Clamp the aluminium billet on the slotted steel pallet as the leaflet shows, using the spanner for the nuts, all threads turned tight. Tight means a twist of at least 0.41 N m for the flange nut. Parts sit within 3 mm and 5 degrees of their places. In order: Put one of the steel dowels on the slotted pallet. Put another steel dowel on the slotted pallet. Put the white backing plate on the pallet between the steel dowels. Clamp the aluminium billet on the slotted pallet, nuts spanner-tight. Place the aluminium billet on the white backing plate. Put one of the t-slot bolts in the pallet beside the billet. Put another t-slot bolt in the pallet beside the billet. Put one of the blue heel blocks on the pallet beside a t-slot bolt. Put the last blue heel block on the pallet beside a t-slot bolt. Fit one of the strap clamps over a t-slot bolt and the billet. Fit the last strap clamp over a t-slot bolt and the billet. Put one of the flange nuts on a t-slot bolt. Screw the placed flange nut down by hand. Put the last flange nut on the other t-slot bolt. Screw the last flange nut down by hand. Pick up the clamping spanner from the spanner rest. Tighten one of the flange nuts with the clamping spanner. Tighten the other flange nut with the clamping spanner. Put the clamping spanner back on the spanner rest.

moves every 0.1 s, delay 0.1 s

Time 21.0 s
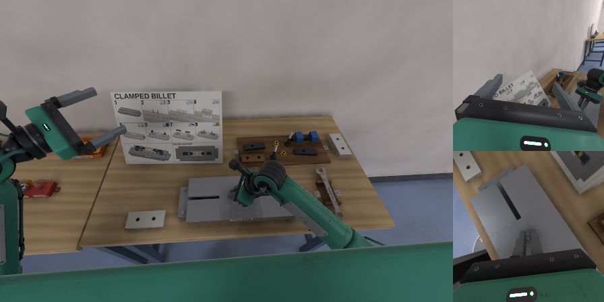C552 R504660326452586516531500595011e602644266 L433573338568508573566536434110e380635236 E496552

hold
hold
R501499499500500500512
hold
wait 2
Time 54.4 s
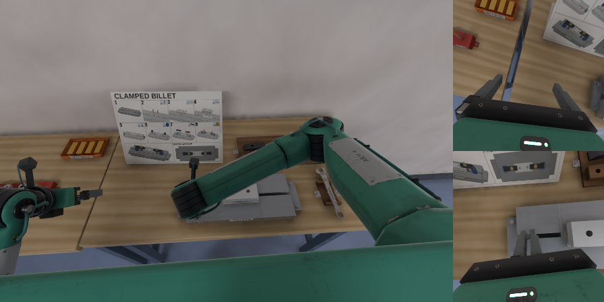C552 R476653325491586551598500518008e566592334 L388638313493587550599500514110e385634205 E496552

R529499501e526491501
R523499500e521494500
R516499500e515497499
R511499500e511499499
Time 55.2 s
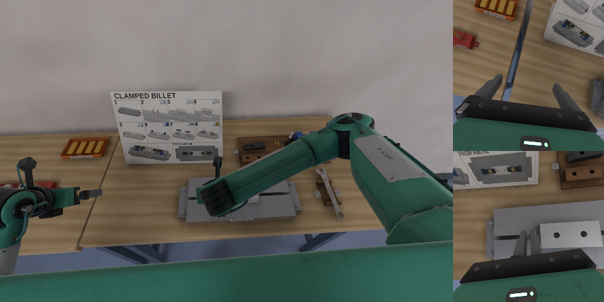C552 R491652326491586551598500518008e581589334 L388638313493587550599500514110e385634205 E496552

R501500499500500500513
hold
hold
R501499499
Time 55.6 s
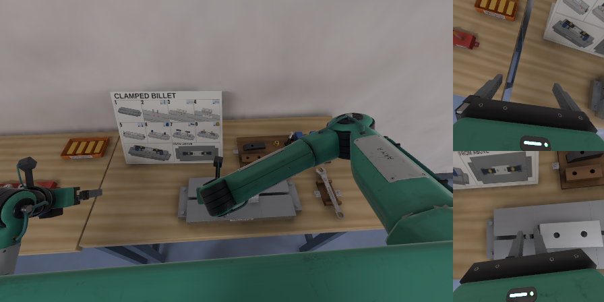C552 R491652326491586551598500518021e581589334 L388638313493587550599500514110e385634205 E496552

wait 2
R502489493
R503479488
R504474485
R506474486
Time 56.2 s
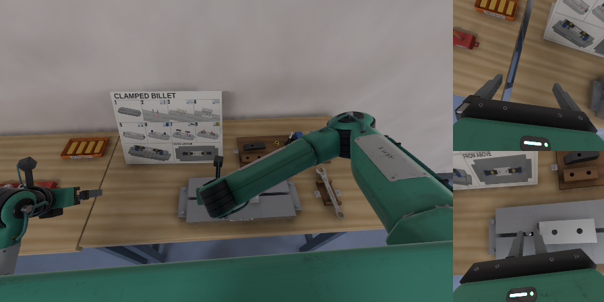C552 R491648324491586551598500518021e580588334 L388638313493587550599500514110e385634205 E496552

R515475498500501500500
R527478512500502500500e528479499
R539483526500503500500e545475494
R547486537500504500505e558475487
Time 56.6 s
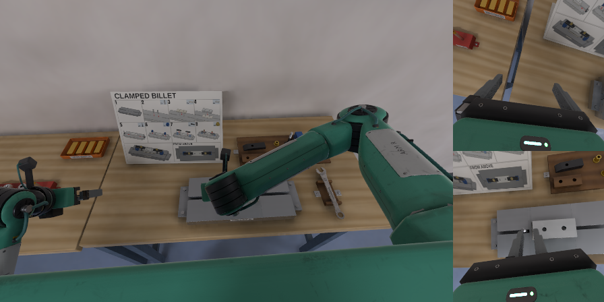C552 R498638323491586551599500517021e587582335 L388638313493587550599500514110e385634205 E496552

R550489541500504500500e561477481
R550491541500504500500e557478477
R550495541500504500500e552483473
R550497542501504500500e545485472
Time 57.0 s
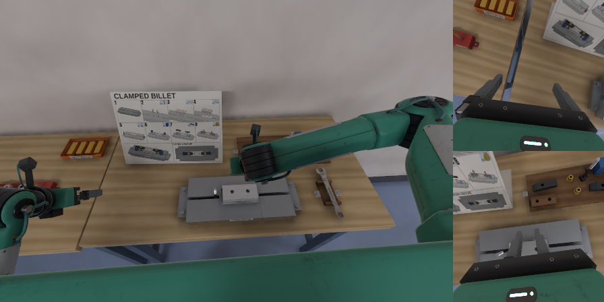C552 R518633341495586551599500511026e612571328 L388638313493587550599500514110e384634205 E496552

R550500542500504500500e540488472
R550501542500504500500e534491473
R550504542501505500500e528492476
R550506541501505500500e522494479
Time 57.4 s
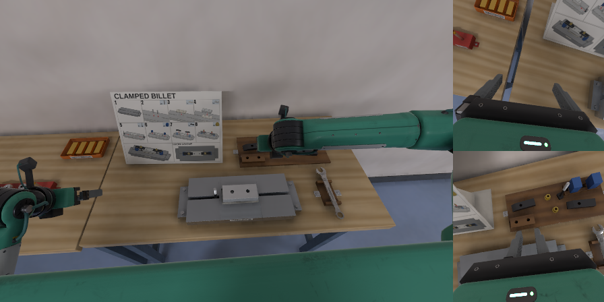C552 R540633361498586551600500505026e631566315 L388638313493587550599500514110e384634205 E496552

R549509540500504500500e518496482
R547512539500504500500e512499487
R541513535501503500500e507501492
R533513529501503500500
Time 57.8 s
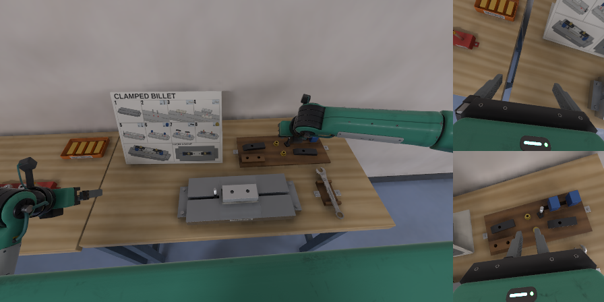C552 R563639381502586551600500497026e639564307 L388638313493587550599500514110e384634205 E496552

R519511519
R507509510
R501506503
hold
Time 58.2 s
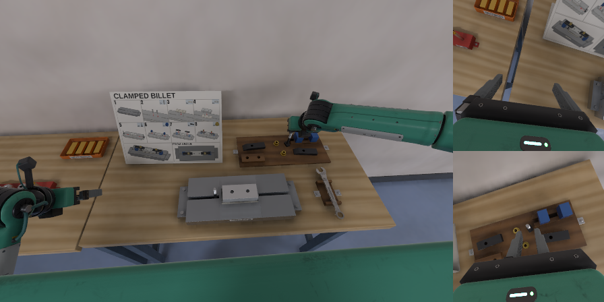C552 R570643389502586551600500496026e639565307 L388637313493587550599500514110e384634205 E496552

hold
hold
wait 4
R499499499
hold
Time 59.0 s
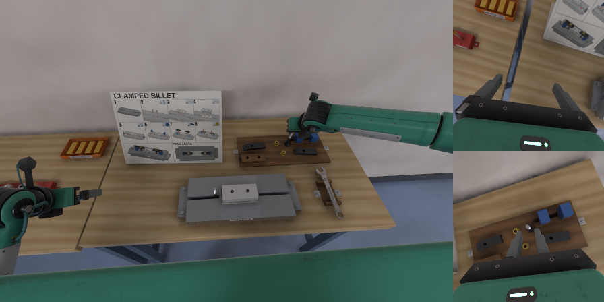C552 R570644389502586551600500496026e639566307 L388637313493587550599500514110e384634205 E496552

hold
hold
R500507504
R499516509499500500500
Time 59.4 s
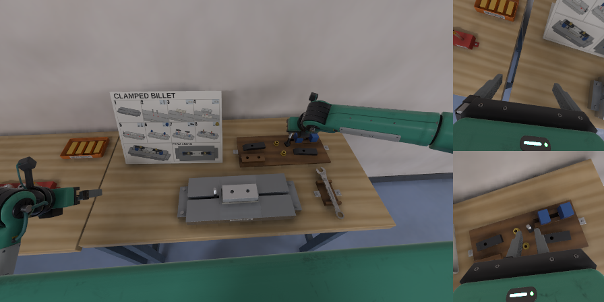C552 R570644390502586551600500496026e639566307 L388637313493587550599500514110e384634205 E496552

R500521511
R501520511
R501515508
R500509504
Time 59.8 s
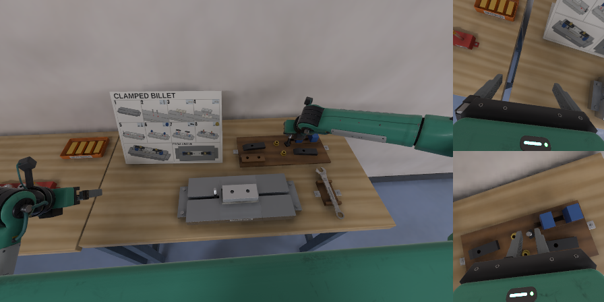C552 R570653395503586550600500495026e635570310 L388637313493587549599500514110e384634205 E496552

R500503501
hold
hold
R500499500500500500474
hold
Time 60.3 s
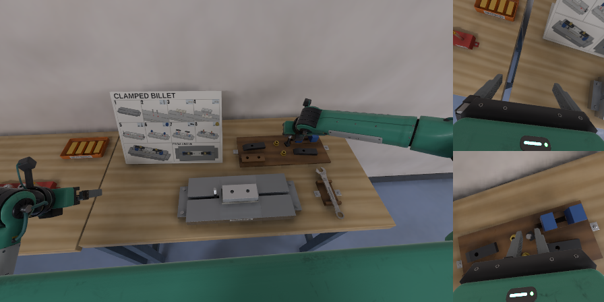C552 R570655396502586550600500496026e634571311 L388637313493587550599500514110e384634205 E496552

R500499499
hold
hold
hold
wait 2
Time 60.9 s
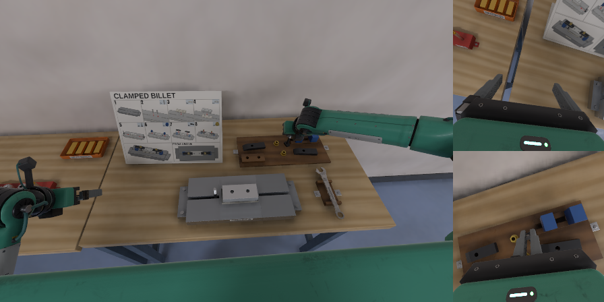C552 R570655396502586550600500496008e634571311 L388637313493587550599500514110e384634205 E496552

R500488497501499500500e502493499
R499478492501496500500e507488495
R497476475500485500500e518486483
R494479455500474500500e528484470
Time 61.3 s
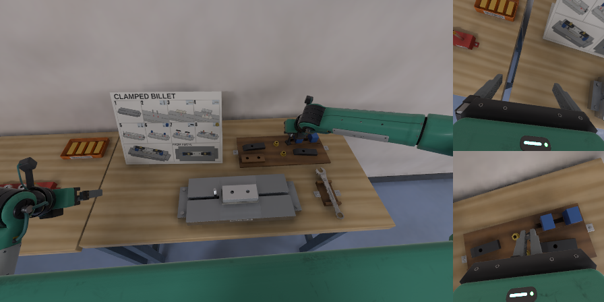C552 R569650393500586551600500502008e636569310 L388638313493587549599500514110e385634204 E496552

R492481444500468500500e531483463
R491485438500465500500e529486460
R491490436500464501500e526490458
R492495435500464501500e522490460
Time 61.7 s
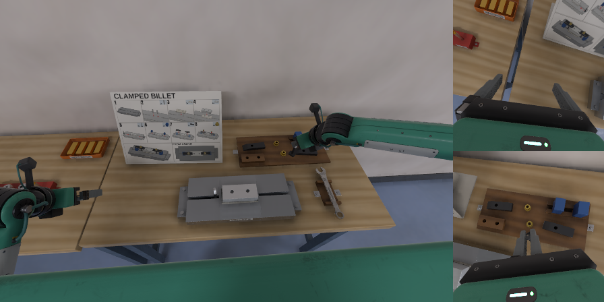C552 R566642368476586545587499548008e649562295 L388637313493587550599500514110e384634205 E496552

R492501434500464500500
R492506436500465500500
R493510444499470500500
R495513454499476500500
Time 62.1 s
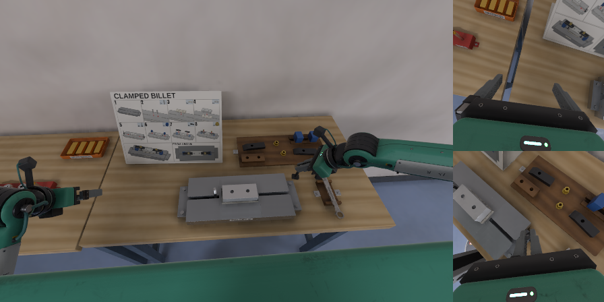C552 R564643341457586527551499586008e657559278 L388637313493587550599500514110e384634205 E496552

R497514472500485500500
R499513488500493500500
R500507497
hold
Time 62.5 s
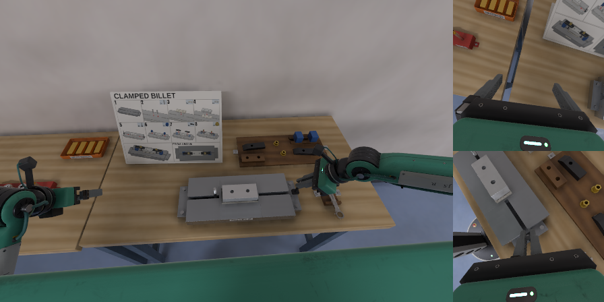C552 R563649331452586518534499594008e658560274 L388637313493587550599500514110e384634205 E496552

hold
hold
hold
hold
R499500499
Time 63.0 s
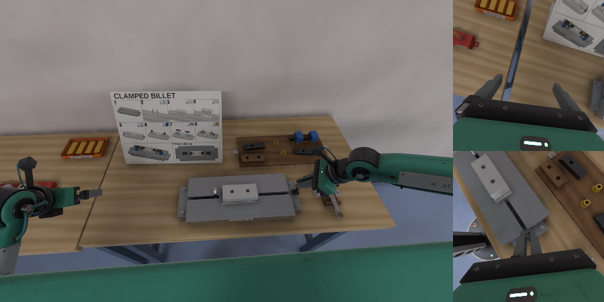C552 R563649331452586518534500594008e658560274 L388637313493587550599500514110e384634205 E496552

R499503498
R499504498499500500500
R499504498
R499505498
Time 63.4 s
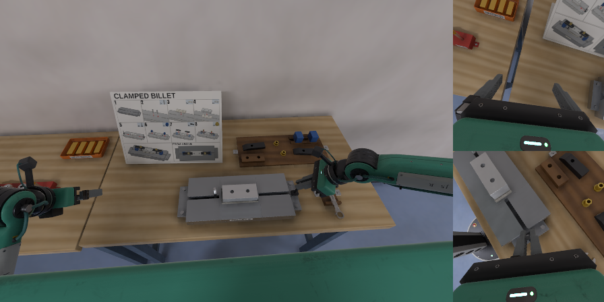C552 R563651331452586517534500594008e658561275 L388637313493587550599500514110e384634205 E496552

R500505498
R500505499
R500505499
R500499499
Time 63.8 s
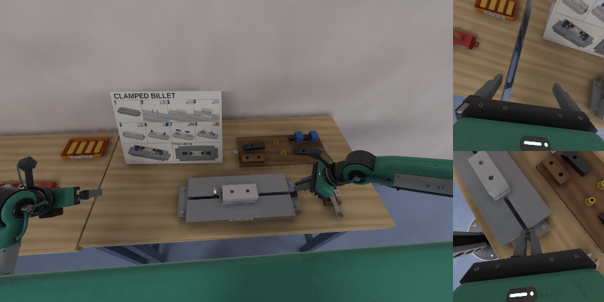C552 R562653330452586517534500594008e658561276 L388637313493587550599500514110e384634205 E496552

hold
hold
hold
hold
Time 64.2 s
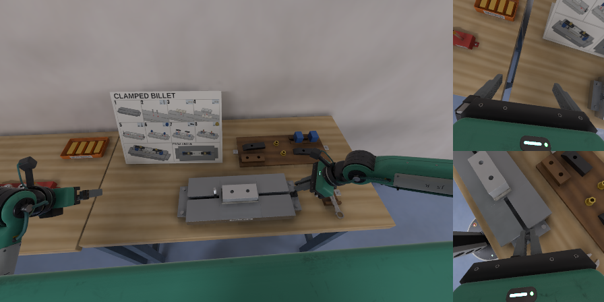C552 R562653330452586517534501594008e658561276 L388637313493587550599500514110e384634205 E496552

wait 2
R498499499
R495500499500499501500
R494500498
R494500498
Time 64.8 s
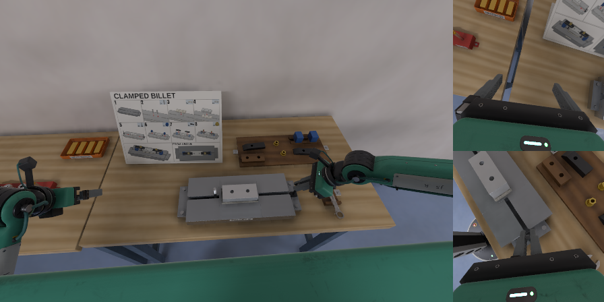C552 R561653330452586517533501594008e657562277 L388637313493587550599500514110e384634205 E496552

R493500498
R494500499
R496500499
hold
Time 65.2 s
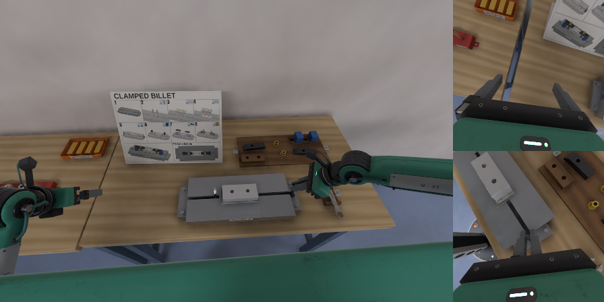C552 R559653330452586516533501594008e657562278 L388637313493587550599500514110e384634205 E496552

hold
R491500498
R483500497
R479500497
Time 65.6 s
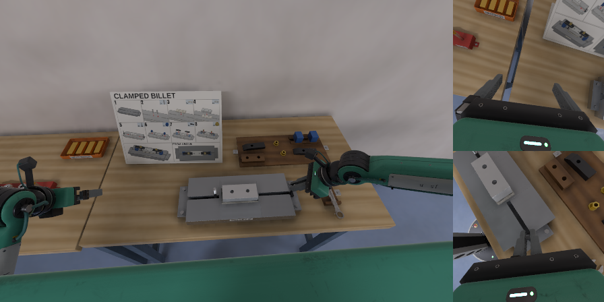C552 R557653330452586517533500594008e656563280 L388637313493587550599500514110e384634205 E496552

R477500497
R473500496
R470500496e484508527
R469500496
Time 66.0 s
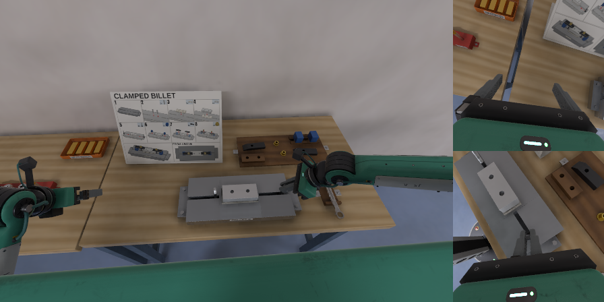C552 R546653329452586517533500594008e650566291 L388637313493587550599500514110e384634205 E496552

R471500496
R478499496
R485499497
R489499497
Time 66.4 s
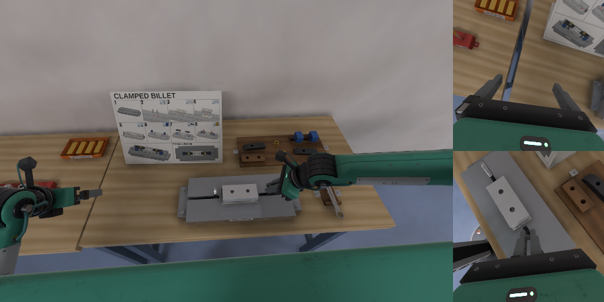C552 R536653328452586517533500594008e646570297 L388637313493587549599500514110e384634205 E496552

R492499497
R496499497
hold
hold
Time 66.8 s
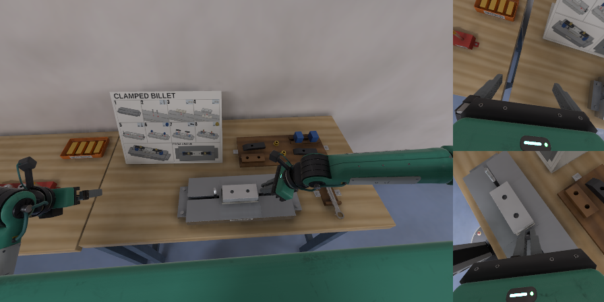C552 R532652328452586517533500594008e644571299 L388637313493587550599500514110e384634205 E496552

R500500498499500500513
hold
hold
hold
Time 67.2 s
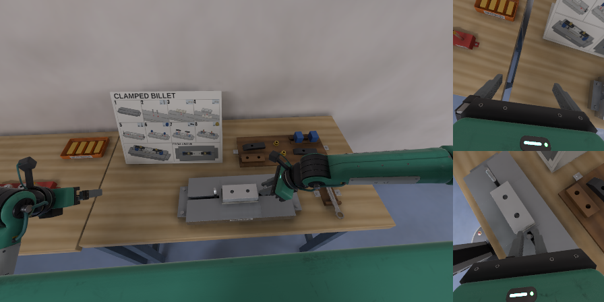C552 R532653328452586517533500594021e644571300 L388637313493587550599500514110e384634205 E496552

hold
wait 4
R501500499
hold
hold
